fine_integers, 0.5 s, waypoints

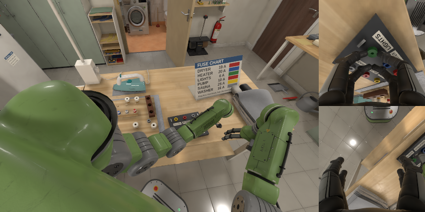R 511 -138 158, 0 0 -100, 0 100 0, 126, tips 18 -74 147, 18 74 147, -18 74 147, -18 -74 147. L 558 88 34, -3 29 -96, -100 -9 0, 19, tips 18 18 146, 18 -17 146, -18 -6 143, -18 7 143. Base. Head 37 53. Camera 93 44 766, 48 37 -80, 60 -80 0
51064,-13802,15818,1,-31399,-10,12610,1842,-7383,14668,1842,7364,14674,-1842,7364,14674,-1842,-7365,14673,55783,8778,3424,-21565,19764,3238,1869,1791,1812,14631,1842,-1657,14616,-1842,-640,14291,-1842,709,14271,0,0,0,6481,9199

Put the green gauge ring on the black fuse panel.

51092,-13791,15809,0,-31390,-12,12610,1842,-7381,14669,1842,7362,14675,-1842,7362,14675,-1842,-7362,14674,55779,8888,3521,-21555,19752,3255,4434,1789,3304,14614,1842,-3194,14577,-1842,-2640,14483,-1842,2588,14471,1,-9,-1,6469,9199
